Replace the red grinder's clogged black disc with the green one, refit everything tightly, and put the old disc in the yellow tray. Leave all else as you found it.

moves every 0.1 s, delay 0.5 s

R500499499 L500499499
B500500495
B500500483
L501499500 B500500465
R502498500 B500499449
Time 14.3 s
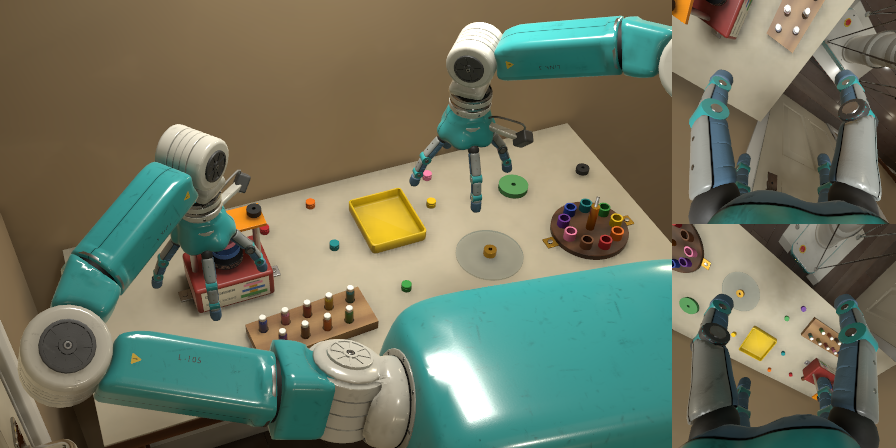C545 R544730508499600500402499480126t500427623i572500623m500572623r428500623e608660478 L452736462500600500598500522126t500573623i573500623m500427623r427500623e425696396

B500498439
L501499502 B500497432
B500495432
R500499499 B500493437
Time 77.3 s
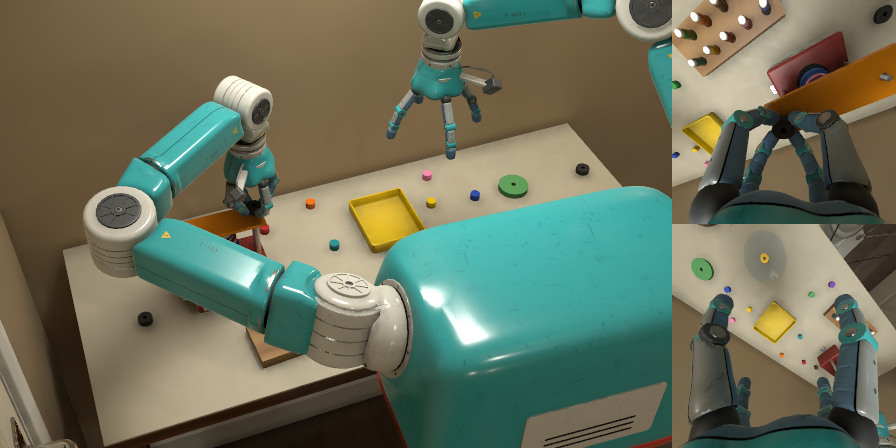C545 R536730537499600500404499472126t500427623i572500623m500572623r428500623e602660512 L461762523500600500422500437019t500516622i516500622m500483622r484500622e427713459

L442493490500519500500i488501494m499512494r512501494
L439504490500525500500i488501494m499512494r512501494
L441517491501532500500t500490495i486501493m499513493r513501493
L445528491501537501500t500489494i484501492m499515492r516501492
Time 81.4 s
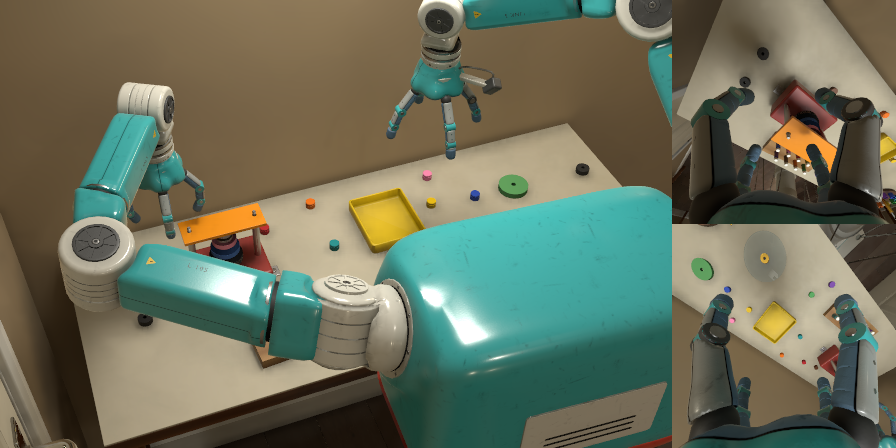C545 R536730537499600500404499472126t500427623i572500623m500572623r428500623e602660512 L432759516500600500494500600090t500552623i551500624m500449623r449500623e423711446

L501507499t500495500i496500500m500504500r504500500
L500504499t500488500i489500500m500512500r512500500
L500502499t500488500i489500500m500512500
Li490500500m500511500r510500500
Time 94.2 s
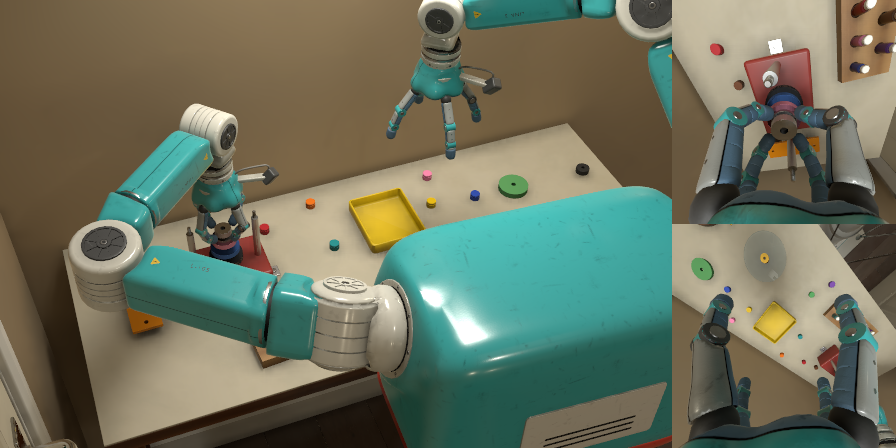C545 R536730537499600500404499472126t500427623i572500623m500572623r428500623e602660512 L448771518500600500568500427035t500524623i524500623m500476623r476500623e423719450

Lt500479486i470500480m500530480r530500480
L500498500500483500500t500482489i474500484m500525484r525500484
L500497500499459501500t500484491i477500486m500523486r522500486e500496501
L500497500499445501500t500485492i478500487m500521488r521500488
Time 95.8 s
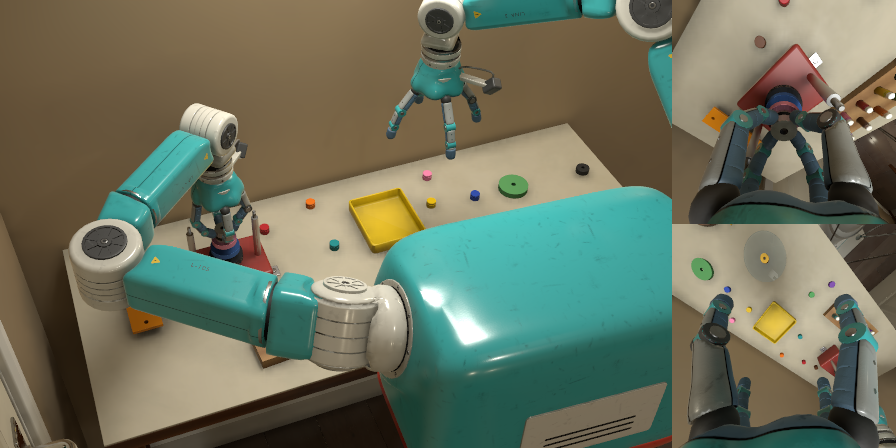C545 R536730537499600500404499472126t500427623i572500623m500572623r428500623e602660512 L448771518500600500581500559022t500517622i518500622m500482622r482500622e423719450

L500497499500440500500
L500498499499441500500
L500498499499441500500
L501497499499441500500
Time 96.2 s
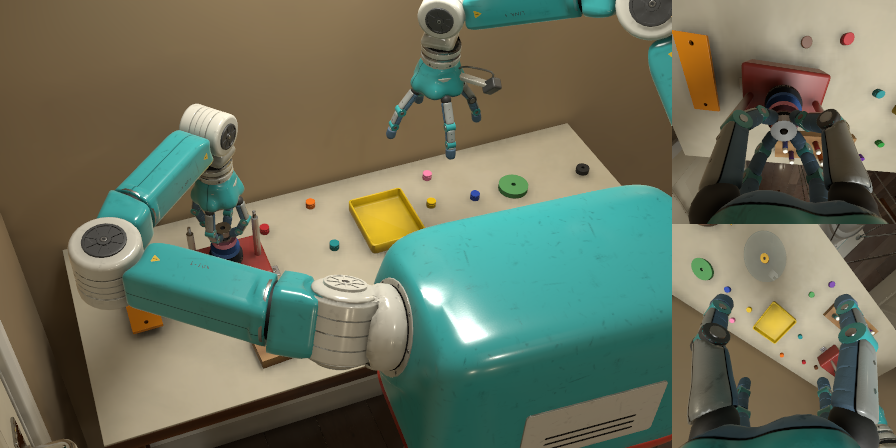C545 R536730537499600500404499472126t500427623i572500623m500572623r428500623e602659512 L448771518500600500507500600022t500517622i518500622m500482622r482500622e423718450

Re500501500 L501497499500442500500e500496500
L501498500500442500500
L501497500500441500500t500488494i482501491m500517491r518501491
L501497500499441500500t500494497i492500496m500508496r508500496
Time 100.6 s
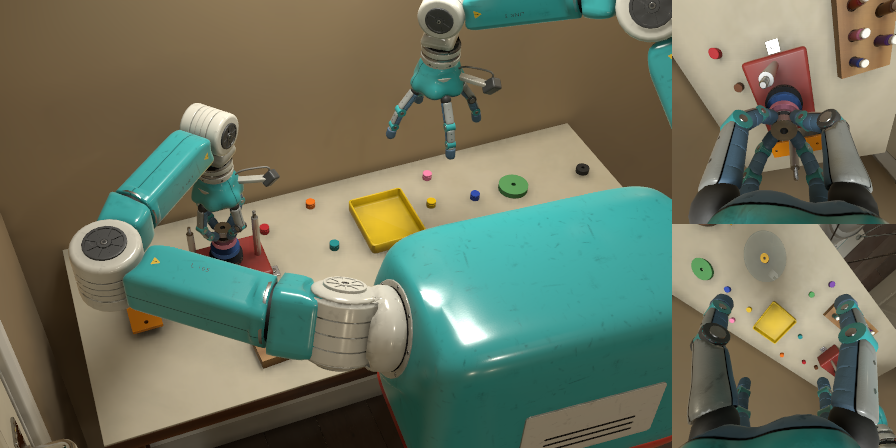C545 R536730537499600500404499472126t500427623i572500623m500572623r428500623e602660512 L448771518500600500590500457022t500518623i518500622m500483622r482500623e423719450

L500498499500441500500t500489495i484500492m500517491r518500491
L500498500500441500500t500491496i486500494m500514493r515500493
L501498500500442500500
L501498500500442500500t500490495i486500493m500515492r516500492
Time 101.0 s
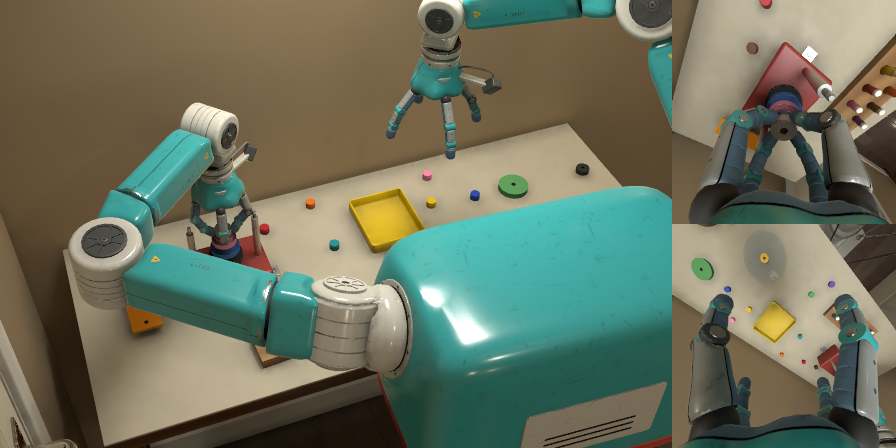C545 R536730537499600500404499472126t500427623i572500623m500572623r428500623e602659512 L448771518500600500591500541022t500518622i518500622m500482622r482500623e423718450

L500498500500441500500i485500492m500516492r517500491
Re500500499 L500498499500442500500e500496500
L500498499500441500500t500488494i482500491m500519490r519500490
L500498500499441500500
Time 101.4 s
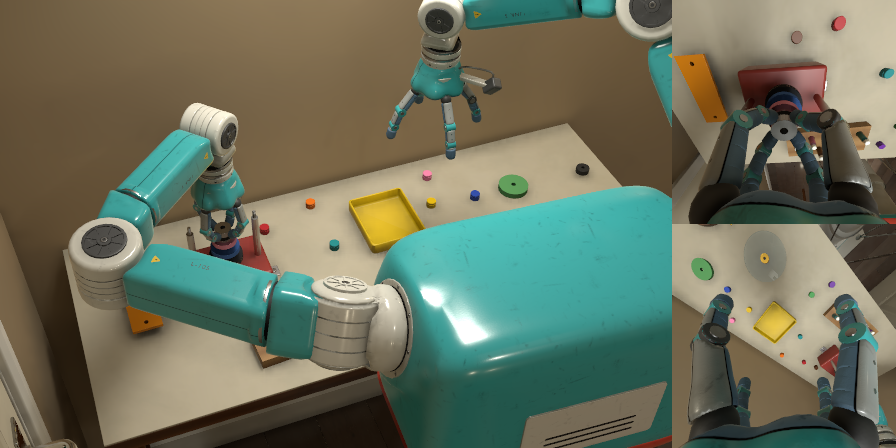C545 R536730537499600500404499472126t500427623i572500623m500572623r428500623e602659512 L448771518500600500527500596022t500518623i518500622m500482622r482500623e423718450

L500498500499441500500t500491496i487500494m500515493r515500493
L500498499500441500500i486500493r516500492
L500498499500441500500t500489495i483500492m500517491r518500491
L500498499500441500500t500492496i487500494m500513493r514500493
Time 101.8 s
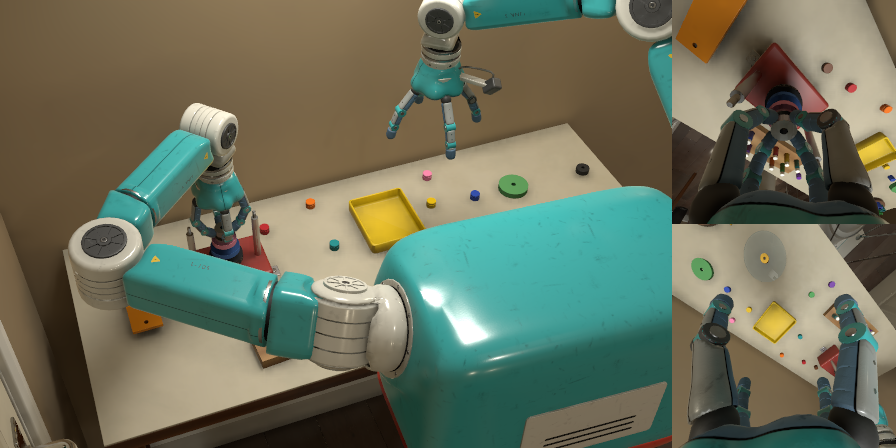C545 R536730537499600500404499472126t500427623i572500623m500572623r428500623e602660512 L448771518500600500444500583022t500518622i518500622m500482622r483500623e423717449

L500498499499441500500t500496498i494500497m500506497r506500497
L500498499499443500500t500501500i501500500m500499500r499500500
L501498499500477500500t500502500i502500500m500498500r498500500
L501498499501523500500t500503500i503500500m500497500r497500500e500498499
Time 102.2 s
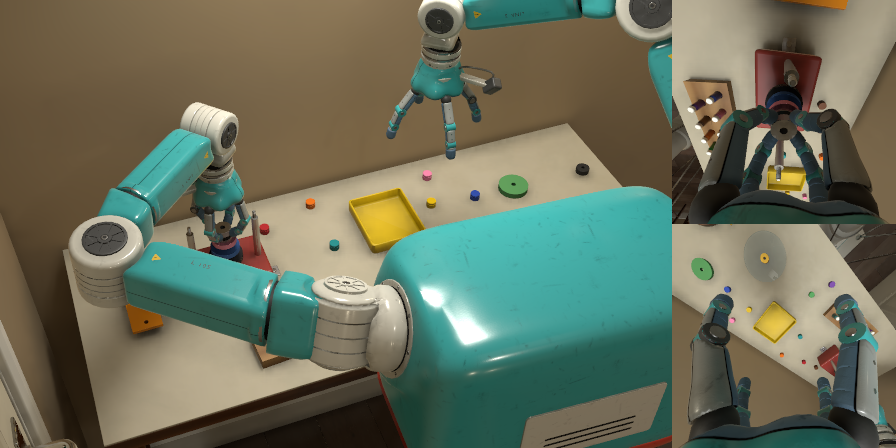C545 R536730537499600500404499472126t500427623i572500623m500572623r428500623e602659511 L448771518500600500400500510022t500518623i518500622m500482622r483500623e423717450

L500498499500550500500t500504500i504500500m500496500r497500500
L500499499500557500500t500503500i503500500m500497500
L501499500500558500500r497500500
L501499499500559500500t500501500i501500500m500498500
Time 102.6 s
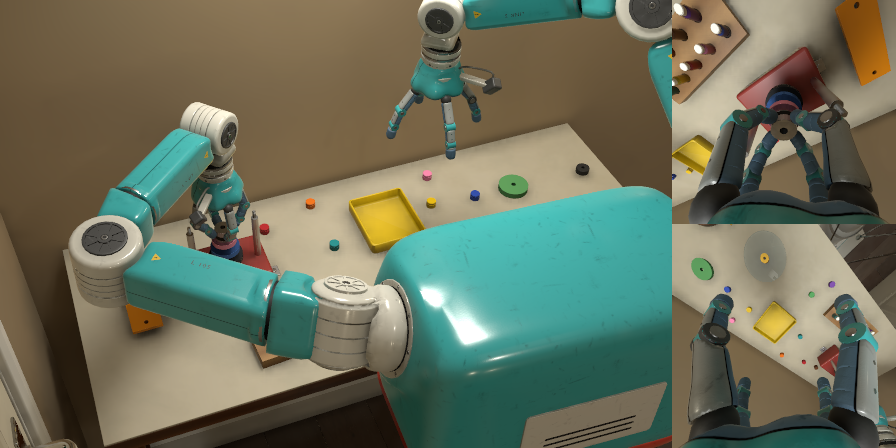C545 R536730537499600500404499472126t500427623i572500623m500572623r428500623e602659511 L448771518500600500424500435025t500519623i519500623m500481623r481500623e423717450

L500499499501559500500t500501500i501500500r498500500
L500499499501559500500
L500498499500558500500i501500500e500498500
L501498500500559500500
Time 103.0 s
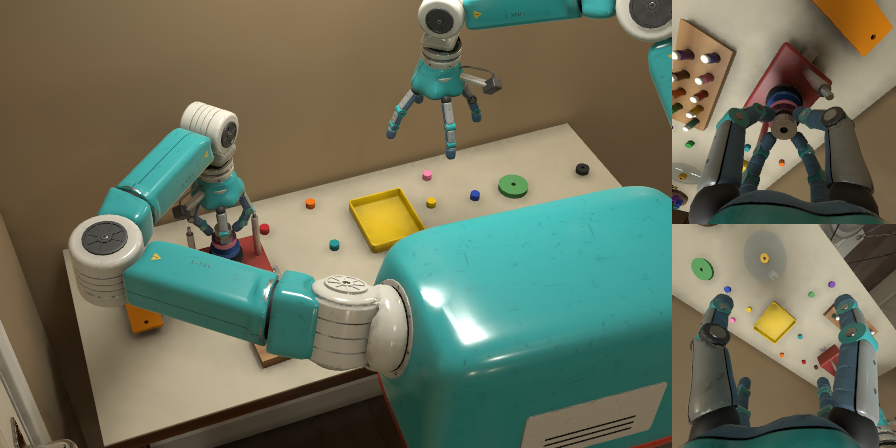C545 R536730537499600500404499472126t500427623i572500623m500572623r428500623e602659511 L448771518500600500400500500032t500523623i523500623m500478623r478500623e423717450

L501498500501559500500
L500500499501558500500
L499499499500558500500
L500498499500559500500
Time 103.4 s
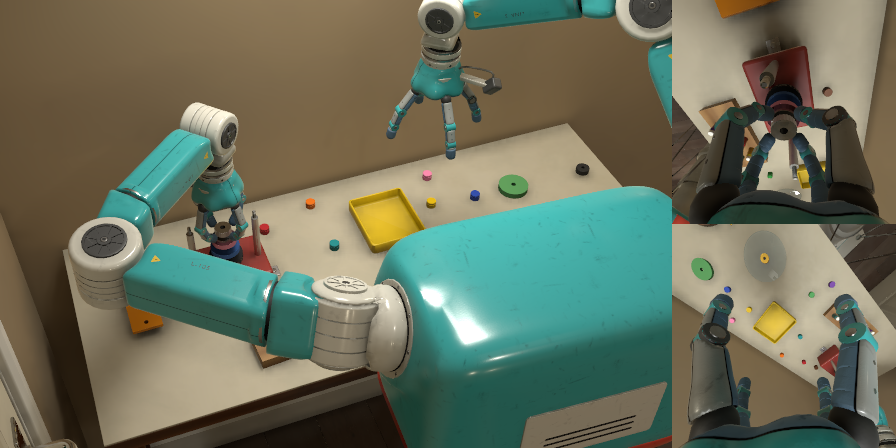C545 R536730537499600500404499472126t500427623i572500623m500572623r428500623e602659512 L448771518500600500445500583035t500524623i524500623m500476623r476500623e423718450

L501498499501559500500
L500499499501559500500
L500499499500559500500
L500498500500559500500
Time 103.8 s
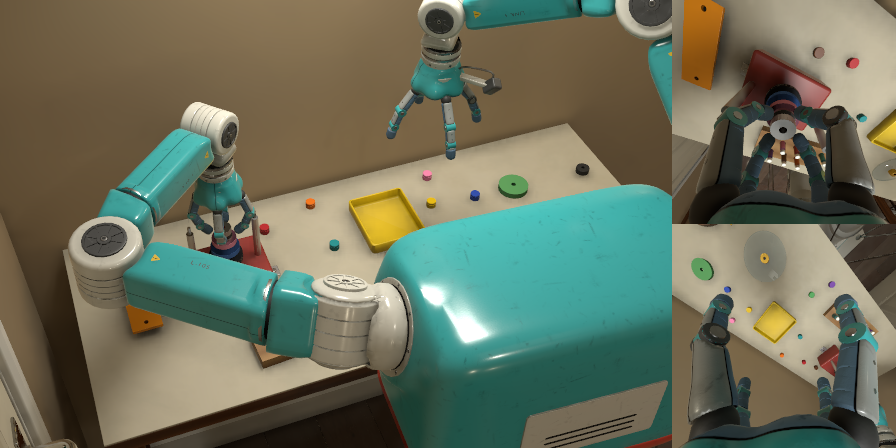C545 R536730537499600500404499472126t500427623i572500623m500572623r428500623e602659512 L448771518500600500517500598035t500524623i524500623m500476623r476500623e423718450

L500498500500559500500e500498501
L500499499501559500500
L500498499501558500500
L500498499500558500500t500499500i499500500m500501500r502500500
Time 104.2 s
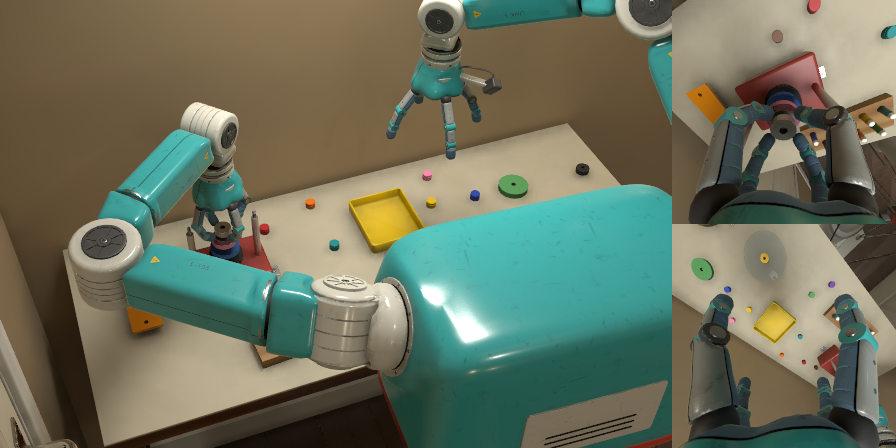C545 R536730537499600500404499472126t500427623i572500623m500572623r428500623e602659512 L448771518500600500587500549035t500524623i524500623m500476623r476500623e423719450

L501499499500558500500t500496500i496500500m500504500r505500500
L501499500500558500500
L500499499500542500500t500496500i496500500m500504500r505500500
L500499499500518500500t500496500i496500500m500504500
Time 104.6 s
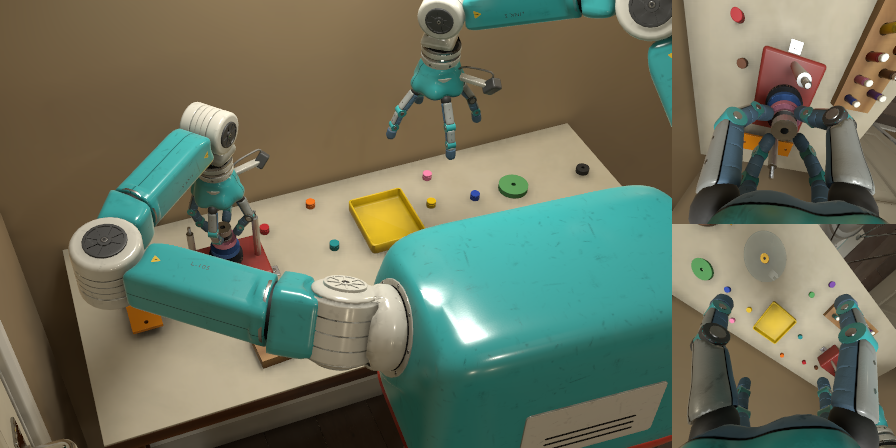C545 R536730537499600500404499472126t500427623i572500623m500572623r428500623e602659512 L448771518500600500589500455035t500524623i524500623m500476623r476500623e423718450

Lt500497499i496500499m500504499r505500498
Lt500495497i491500496m500509496r510500495
L500498500500498500500t500491495i486500493m500514493r515500492
L500498500500482500500r515500492
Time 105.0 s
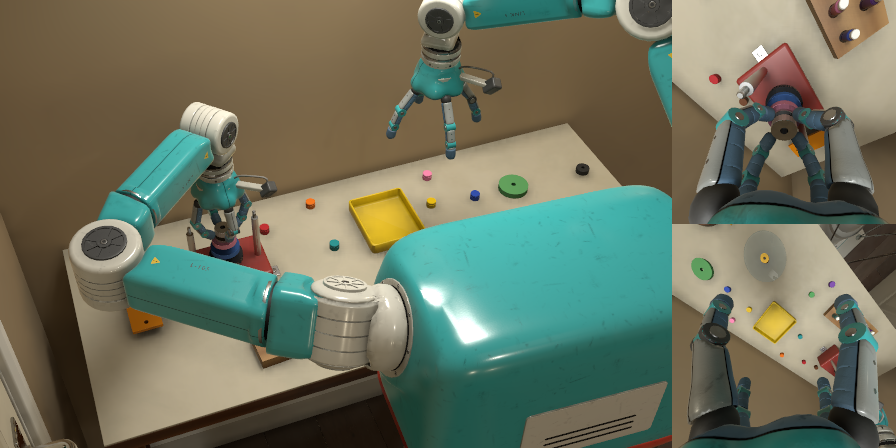C545 R536730537499600500404499472126t500427623i572500623m500572623r428500623e602659512 L448771518500600500536500407028t500521623i521500623m500479623r479500623e423719450

L501497499500459500500r514500493
L501497499500446500500m500512494
L501497500500442500500e499495500
L501497500500441500500
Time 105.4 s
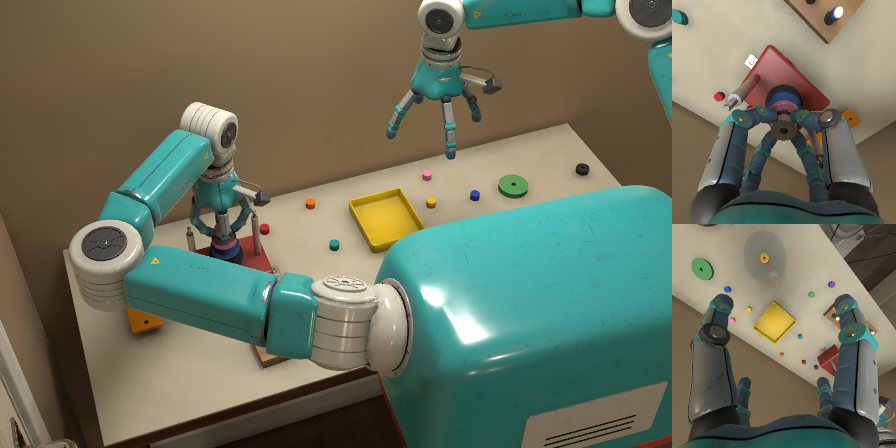C545 R536730537499600500404499472126t500427623i572500623m500572623r428500623e602659512 L448771518500600500529500404024t500519622i519500622m500482622r482500623e423719450

L501497500500441500500
L501497500500441500500
L501497500500442500500t500490495i485500492m500515492r517500491
L501497500500441500500t500488494i483500491m500517491r519500490
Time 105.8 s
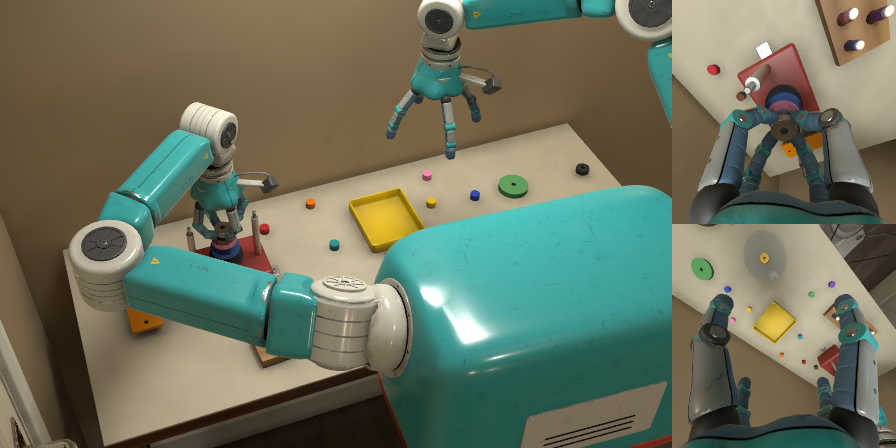C545 R536730537500600500404500472126t500427623i572500623m500572623r428500623e602659512 L448771518500600500585500447023t500518622i518500622m500482622r482500622e423719450

L500497500500441500500t500487494i481500490m500518490r520500489
L500497500500441500500t500488494
L500497499500441500500
L500497499500441500500m500519490
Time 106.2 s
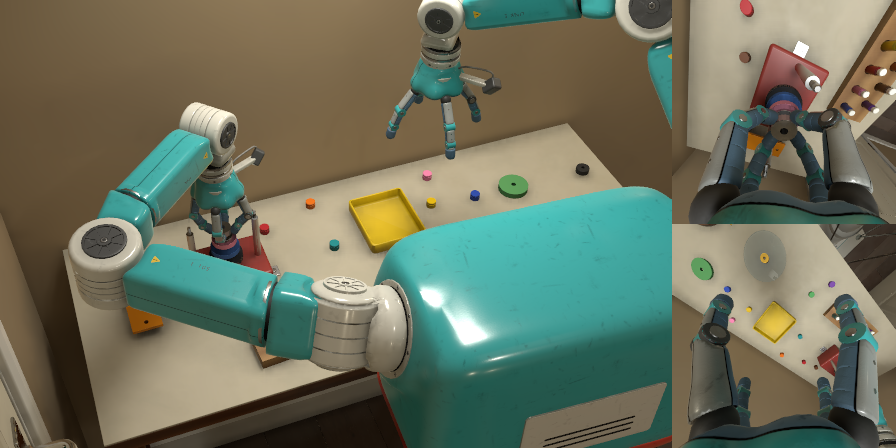C545 R536730537499600500404499472126t500427623i572500623m500572623r428500623e602660511 L448771518500600500598500521023t500518622i518500622m500482622r482500622e423718450

L501497499499441500500t500491496i486500493m500514493r516500492
L501497499499441500500t500493496i488500494m500512494r514500493
L500497500499441500500e501496500
L500497500500441500500
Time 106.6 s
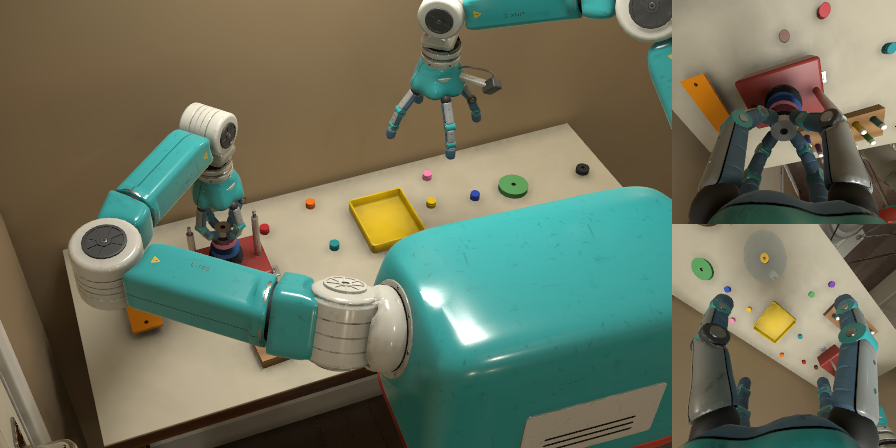C545 R536730537499600500404499472126t500427623i572500623m500572623r428500623e602660511 L448771518500600500547500588022t500517622i517500622m500482622r482500622e423718449

L501497499500442500500t500492496
L501498499500441500500t500490496i485500492m499516492r516500492
L500497500499442500500t500492497i487500494m499512494r514500494
L500497499499442500500m499512494
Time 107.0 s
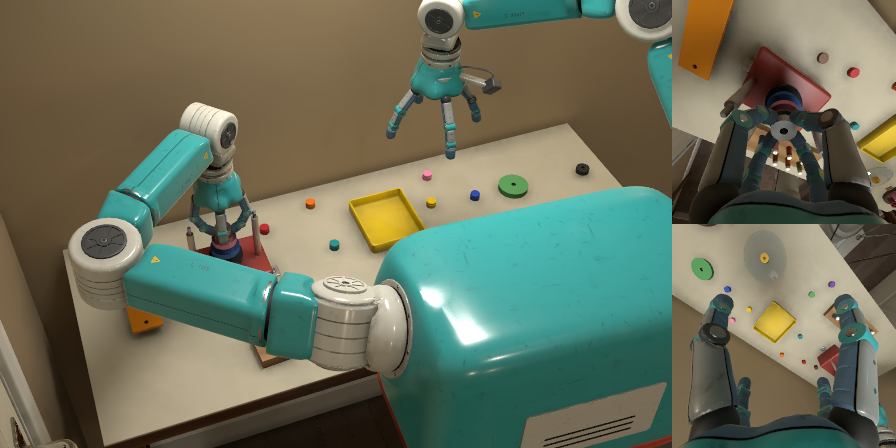C545 R536730537499600500404499472126t500427623i572500623m500572623r428500623e602659511 L448771518500600500462500592022t500518622i518500622m500482622r482500622e423718450

L501498499500441500500t500493497i489500495m499511495r512500495
L501498499500441500500t500497499i495500498m500505498r506500498
L500497499500443500500t500500499i501500500m500499500r500500499
L500498500500476500500t500502500i502500500m500498500r498500500
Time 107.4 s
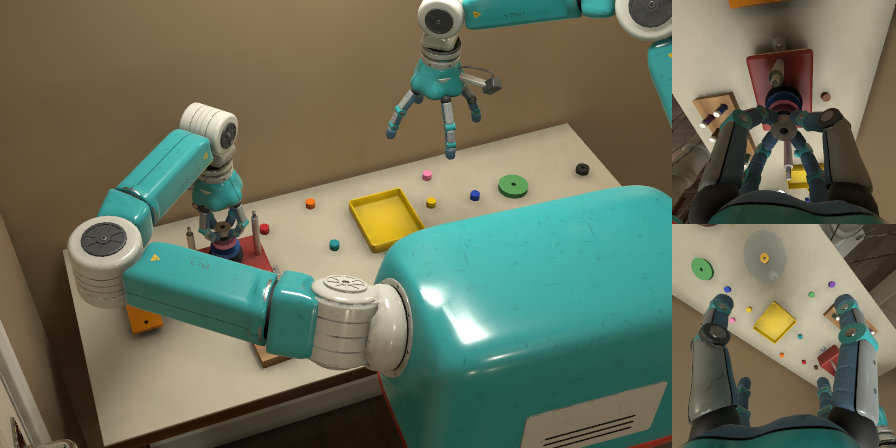C545 R536730537500600500404499472126t500427623i572500623m500572623r428500623e602659512 L448771518500600500405500531022t500518622i518500622m500482622r482500622e423717450

L501498499500523500500t500503500i503500500m500497500r497500500e501497501
L501498499500550500500r497500500
L500499499500557500500
L500499499500558500500r498500500
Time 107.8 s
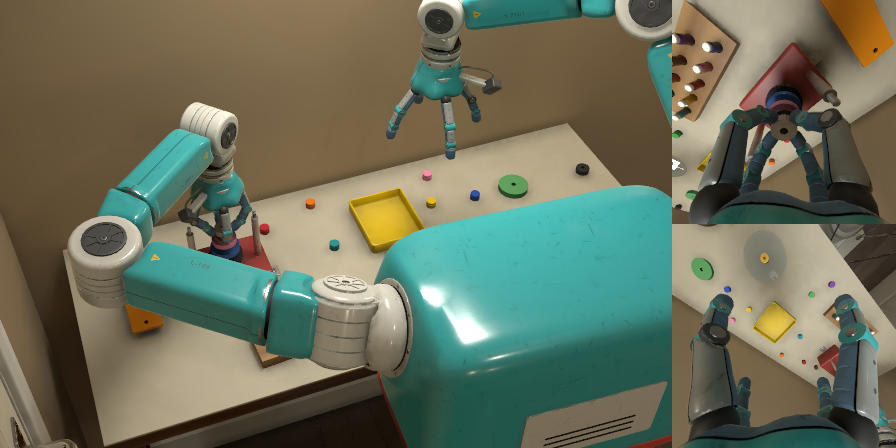C545 R536730537499600500404499472126t500427623i572500623m500572623r428500623e602659512 L448771518500600500415500447024t500518622i519500622m500482622r482500623e423717449

L500499499500559500500t500502500i502500500m500498500r498500500
L500499499500559500500r498500500
L500499499501558500500i502500501m500498501
L501499499501558500500t500501501
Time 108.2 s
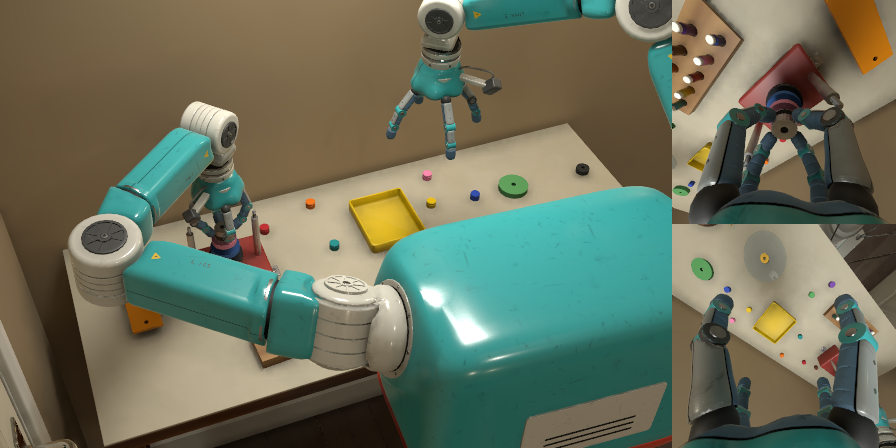C545 R536730537499600500404499472126t500427623i572500623m500572623r428500623e602659512 L448770518500600500401500489030t500522622i522500622m500479622r479500623e423717450

L501498499501559500500m500499501
L500498500500559500500r499500500e499499501
L500499500500559500500
L500499499501558500500
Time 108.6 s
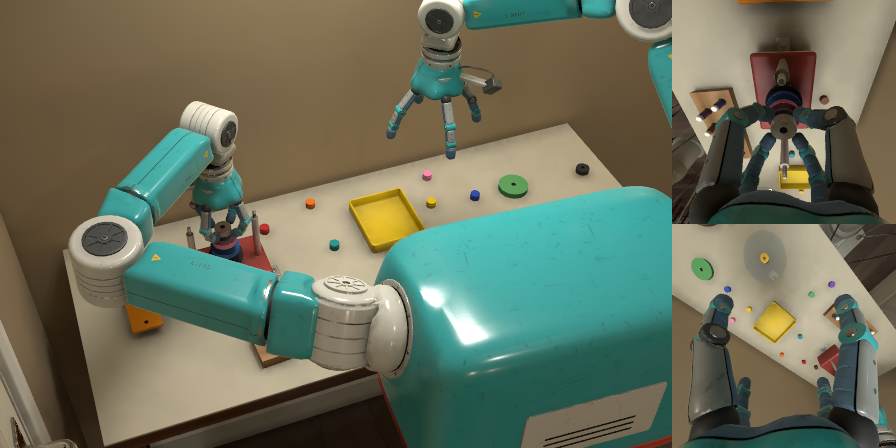C545 R536730537499600500404499472126t500427623i572500623m500572623r428500623e602659511 L448770518500600500428500569033t500523622i523500623m500477622r477500623e423718450

L500499499501558500500
L500498499501559500500
L501499499500558500500
L500499499500558500500
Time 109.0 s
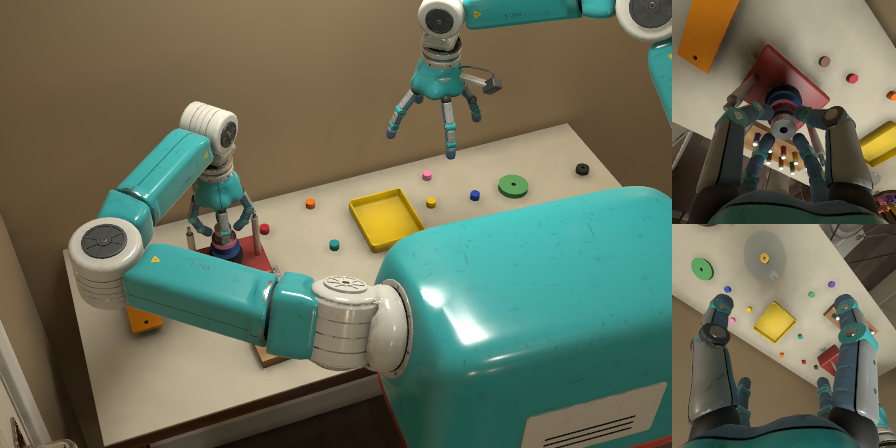C545 R536730537499600500404499472126t500427623i572500623m500572623r428500623e602659512 L448770518500600500497500600035t500524623i524500623m500476623r476500623e423718450

L500498500501559500500e500498500
L500498499501559500500
L500498499501559500500
L500499499500558500500
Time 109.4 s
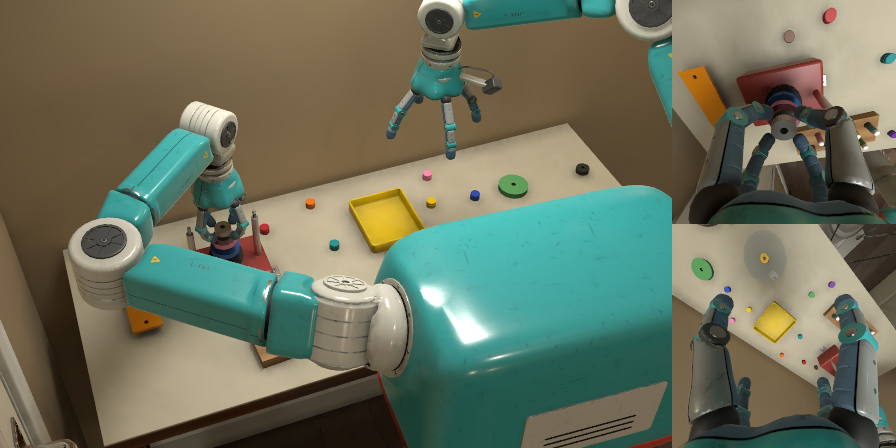C545 R536730537499600500404499472126t500427623i572500623m500572623r428500623e602659512 L448770518500600500574500567035t500524623i524500623m500476623r476500623e423719450

L500499500500559500500t500498500i498500500m500502500r501500501
L501499500501559500500t500494500i494500500m500505500r504500501
L501498499501557500500m500505500r505500500
L500498499500541501500t500495500i495500500m500505500r506500500
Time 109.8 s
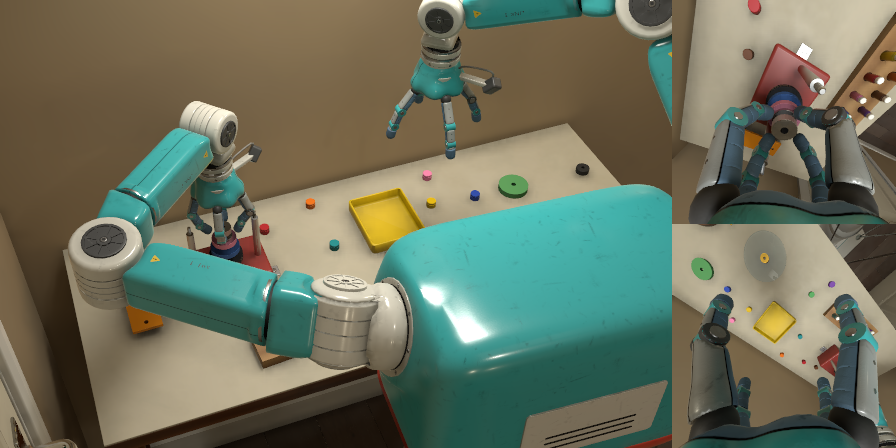C545 R536730537499600500404499472126t500427623i572500623m500572623r428500623e602659512 L448770518500600500599500486035t500524623i524500623m500476623r476500623e423718450

L500499499500518501500t500497498i495500498m500505498r505500498
Lt500491495i488500494m500512494r512500494
Lt500486493i482500490m500518490r519500490
Lt500486493i482500490m500518490r519500490
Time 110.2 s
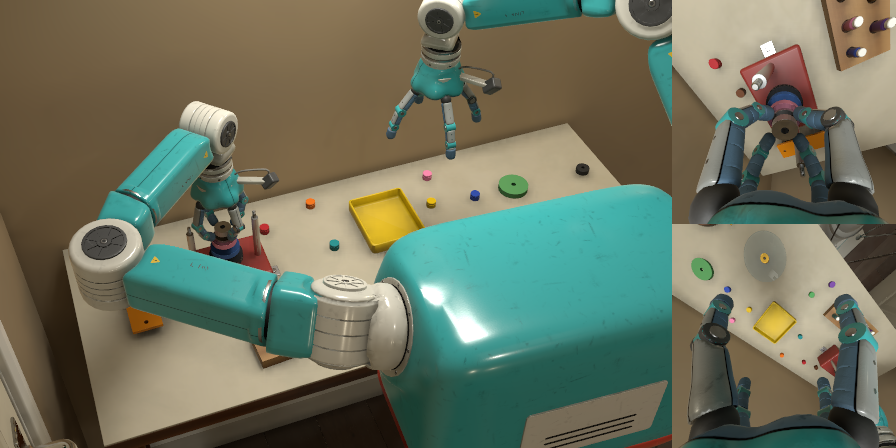C545 R536730537499600500404499472126t500427623i572500623m500572623r428500623e602659512 L448770518500600500553500415029t500521623i521500624m500478623r477500624e423719450

L500498499500483500500t500488494i484500492m500516492r517500492
L499498499500459499500t500489494i486500493m500514493r515500492
L500498499500445499500t500490495i487500494m500513494r514500493e499496499
L500497499500442500500t500491496i488500494m500512494r513500494
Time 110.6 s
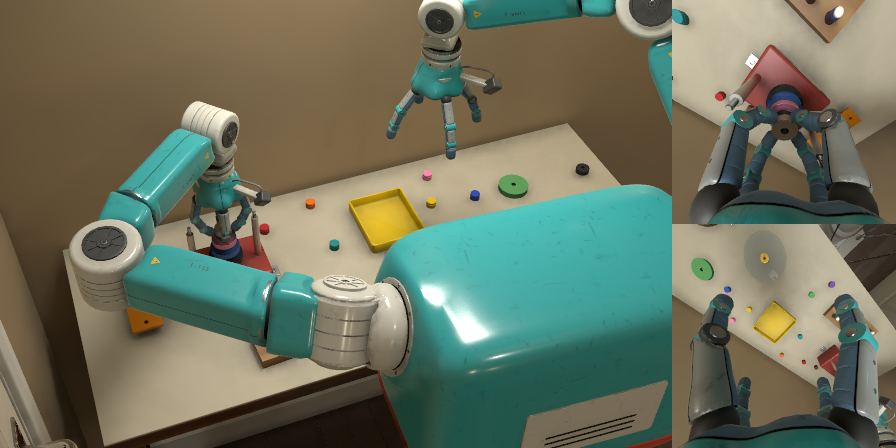C545 R536730537499600500404499472126t500427623i572500623m500572623r428500623e602659512 L448770518499600500528500404023t500519623i518500623m500482622r481500623e423719450

L500497499499441500500
L500498499500441500500i488500495m500512495r512500495
L500498499500441500500i489500495m500511495
L500498499500442500500t500491496
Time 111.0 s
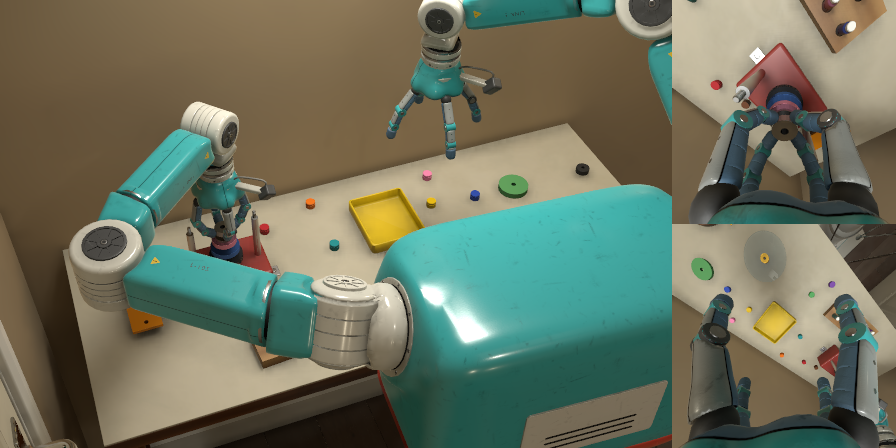C545 R536730537499600500404499472126t500427623i572500623m500572623r428500623e602659512 L448771518500600500563500422022t500518622i517500622m500482622r481500622e423719450

L501498499499441500500
L501498499500441500500
L501498499500441500500
L501498499500442500500
